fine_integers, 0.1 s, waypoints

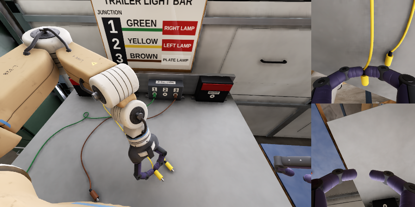R 283 -222 180, 17 0 -99, 0 100 0, 20, tips 0 -18 130, 0 18 130. L 221 78 38, -18 -33 -93, 88 -47 0, 1, tips 0 10 129, 0 -7 130. Base. Head 21 45. Camera 106 28 478, 66 25 -71, 36 -93 0
28325,-22215,18043,-37,29711,26,1952,0,-1830,13012,0,1782,13027,22114,7772,3780,24942,14912,-4856,125,0,1044,12931,0,-741,12956,0,0,0,3635,7878

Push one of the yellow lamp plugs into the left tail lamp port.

28351,-22219,18027,-36,29709,17,1967,0,-1846,13023,0,1807,13039,24562,9774,4780,23723,16496,-4514,0,0,400,12549,0,296,12324,1,2,-1,3635,7878
